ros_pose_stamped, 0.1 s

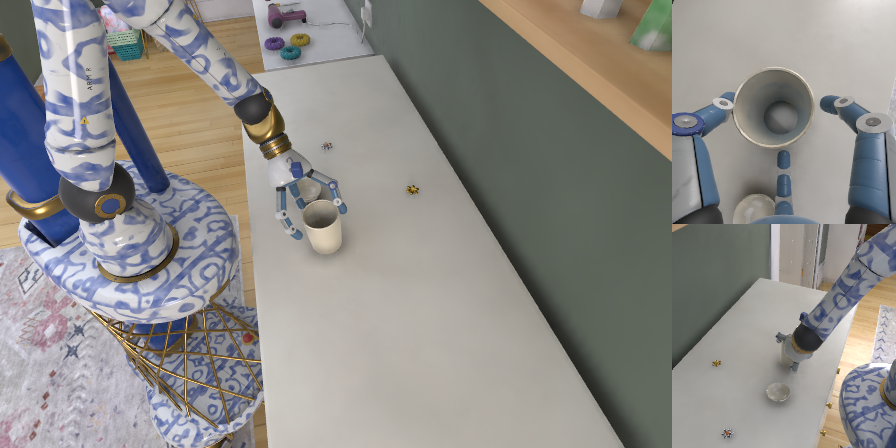R 340 252 67, 59 -18 -79, -72 -55 -42, 97, tips 0 -63 147, 47 26 147, -46 26 147. Camera 692 -148 665, -39 52 -76, 84 55 -5
pose: {position: {x: 0.3401, y: 0.2520, z: 0.0668}, orientation: {x: -0.822, y: 0.466, z: -0.319, w: 0.073}}
gripper: {position: 0.0968}
thumb: {thumb_x: 0.0000, thumb_y: -0.0627, thumb_z: 0.1466}
index: {index_x: 0.0467, index_y: 0.0264, index_z: 0.1467}
middle: {middle_x: -0.0459, middle_y: 0.0262, middle_z: 0.1469}

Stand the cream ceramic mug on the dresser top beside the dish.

pose: {position: {x: 0.3401, y: 0.2520, z: 0.0669}, orientation: {x: -0.822, y: 0.466, z: -0.319, w: 0.073}}
gripper: {position: 0.0978}
thumb: {thumb_x: 0.0000, thumb_y: -0.0625, thumb_z: 0.1466}
index: {index_x: 0.0471, index_y: 0.0264, index_z: 0.1466}
middle: {middle_x: -0.0466, middle_y: 0.0264, middle_z: 0.1469}
